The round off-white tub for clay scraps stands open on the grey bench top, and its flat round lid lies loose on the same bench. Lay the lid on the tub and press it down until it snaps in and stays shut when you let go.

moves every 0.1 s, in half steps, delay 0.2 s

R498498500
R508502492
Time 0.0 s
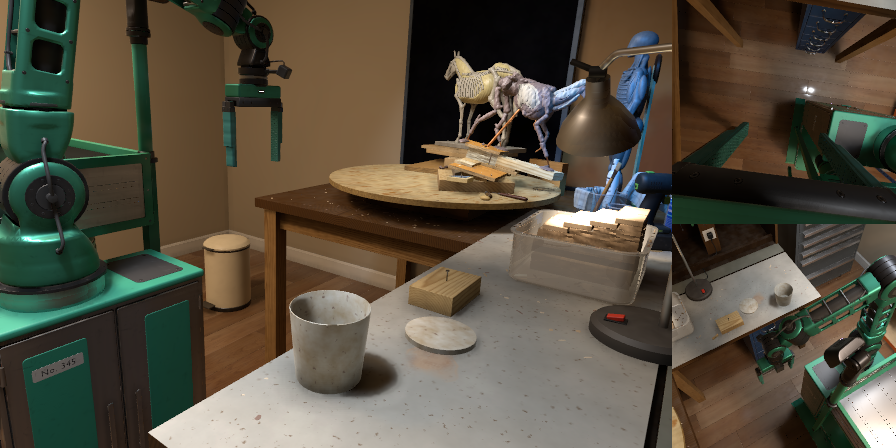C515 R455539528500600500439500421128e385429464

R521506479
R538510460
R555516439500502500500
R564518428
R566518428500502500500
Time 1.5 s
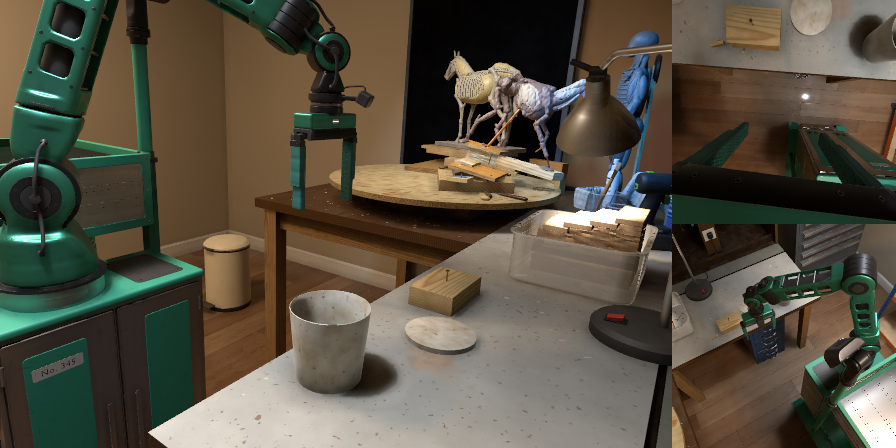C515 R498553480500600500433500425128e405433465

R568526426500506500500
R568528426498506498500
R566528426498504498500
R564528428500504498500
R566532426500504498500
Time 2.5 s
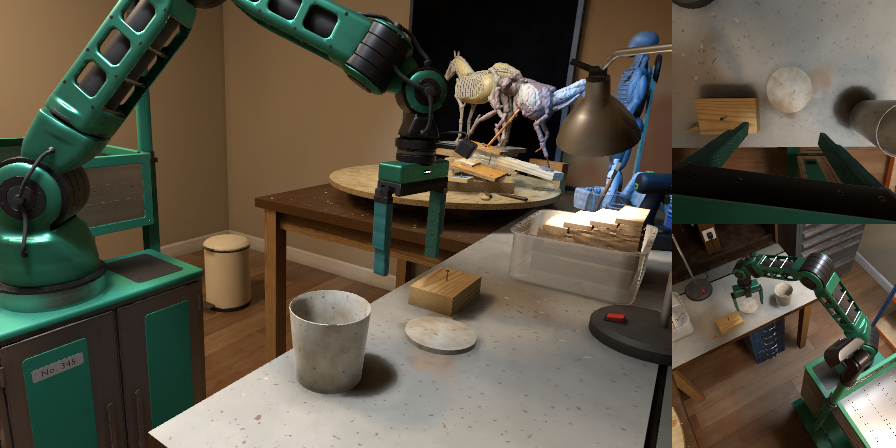C515 R535570439500600500427500431128e441450458

R545546449500502500500
R534540462
R517522481
R506510494
hold
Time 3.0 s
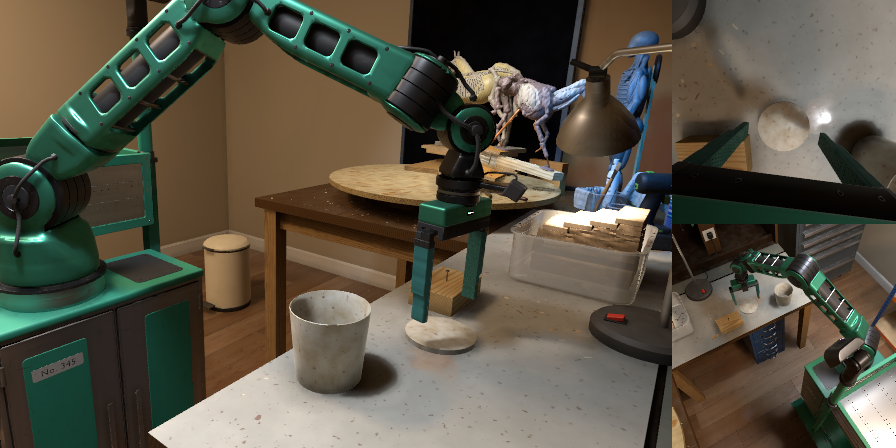C515 R548582425499600501426500432128e457464449

hold
hold
hold
R496496502
hold
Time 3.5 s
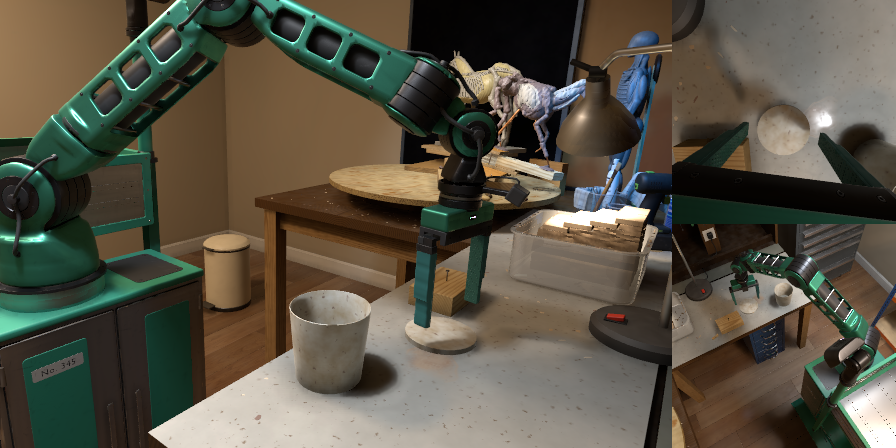C515 R548583425500600500426500432128e457465448

R498496502
hold
hold
R496498502
R492506506
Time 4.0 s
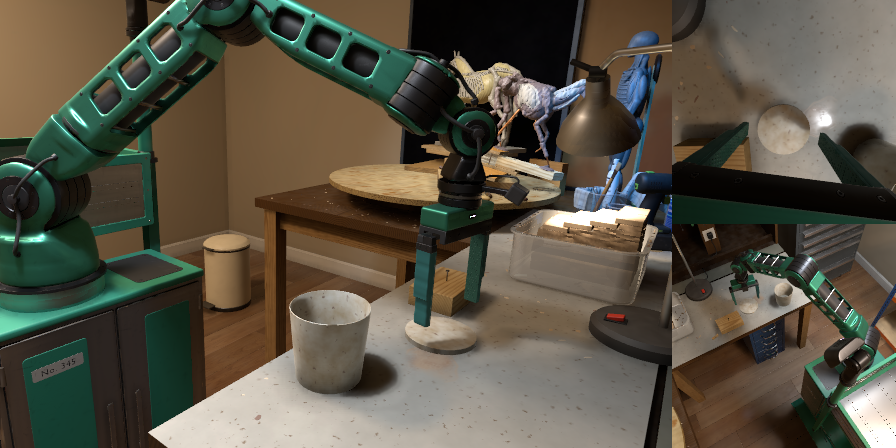C515 R548582425500600500426500432128e457465448

R487524511
R489538511
R492544506
R496538504
R498528502
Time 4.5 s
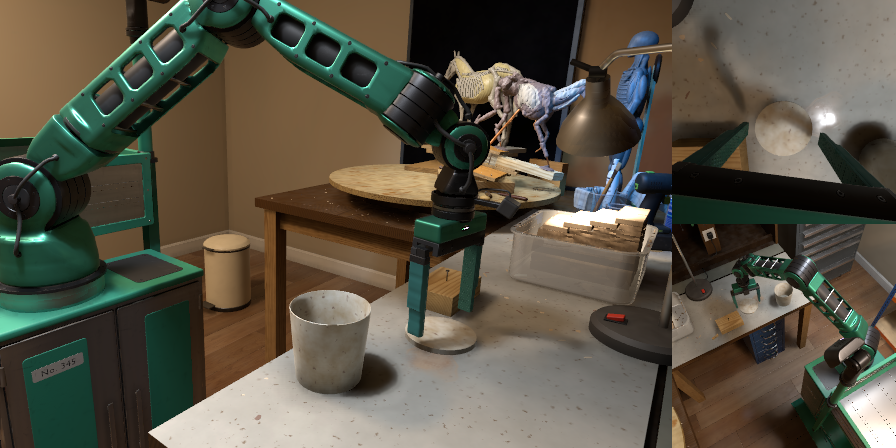C515 R546589427499600500426500432128e458465450

R498516502
hold
R498498502
R498498502500500498460
R498498502500500498460
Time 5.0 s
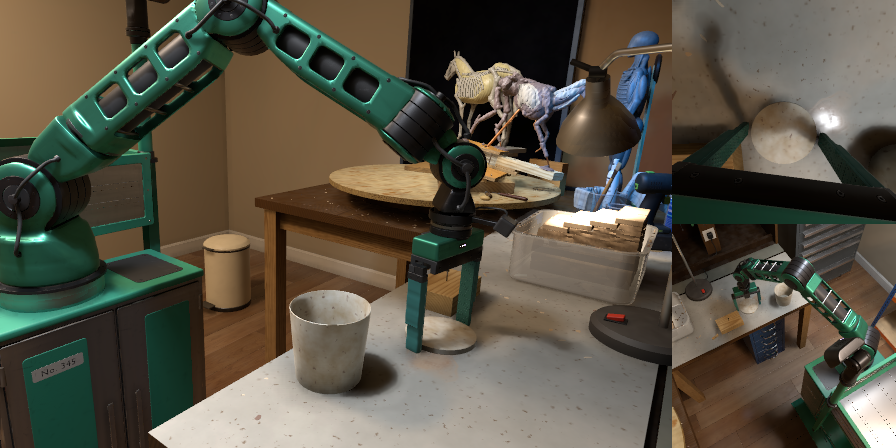C515 R546594427499600500426500432128e460468450

R498498502500500500460
R498498500
R498498500500500500460
R498498502500500500490
R498498502498500500490
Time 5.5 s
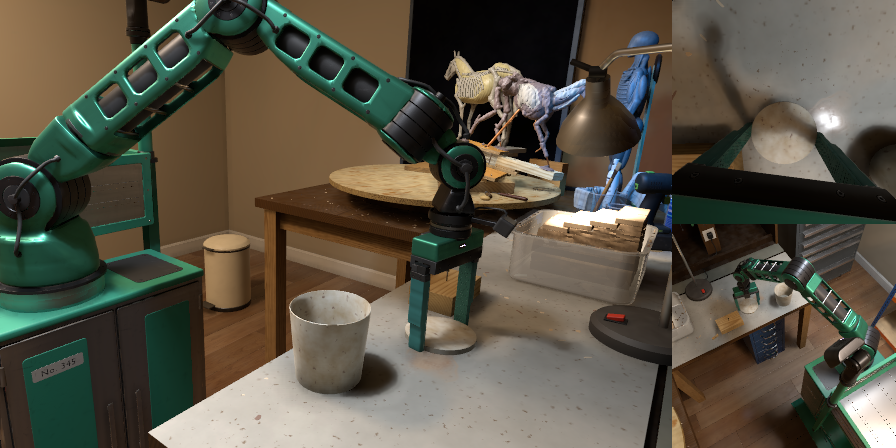C515 R546594427500600501426500432113e460468450

R498498502498500500490
hold
R498498500
hold
hold
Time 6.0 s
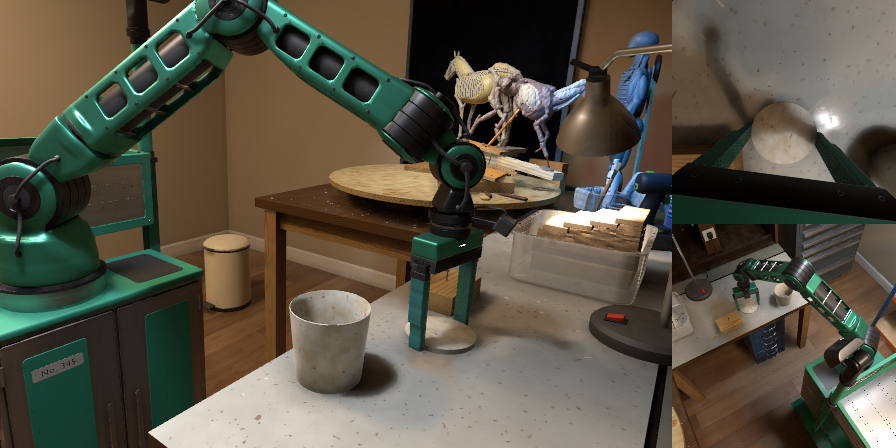C515 R546594427500600500426500432113e460468450

hold
R498478500
R496456498
R490432495
R481418487
